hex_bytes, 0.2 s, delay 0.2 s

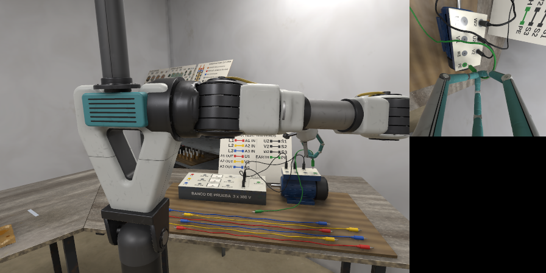R 478 329 1049, 41 79 46, 52 -62 59, 0, tips 0 -3 197, 5 1 200, -4 2 200. Base. Camera 1461, -1 21 98, 100 3 0

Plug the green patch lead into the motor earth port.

7E97E7835800800800AFE800800800800800800800800800800800800
